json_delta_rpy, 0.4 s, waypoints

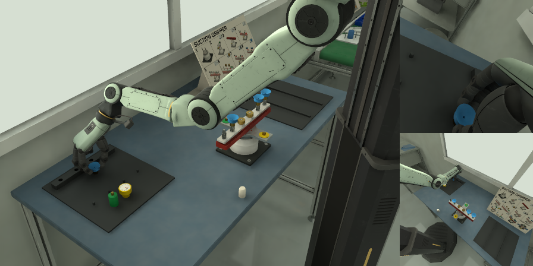R 666 -282 38, 0 0 -100, 89 46 0, 27, tips 19 33 148, 31 78 150, 8 79 149, -13 48 77. Base. Camera 411 812 916, -8 -82 -57, -100 10 -1

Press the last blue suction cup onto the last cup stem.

{"arm": {"position": {"x": -0.7, "y": 0.7, "z": 8.1}, "grip": 0.09, "thumb": {"thumb_x": 3.4, "thumb_y": 27.1, "thumb_z": -8.6}, "index": {"index_x": -1.9, "index_y": -15.6, "index_z": -4.8}, "middle": {"middle_x": -0.2, "middle_y": -13.8, "middle_z": -4.5}, "ring": {"ring_x": 0.0, "ring_y": 0.5, "ring_z": -5.2}}}
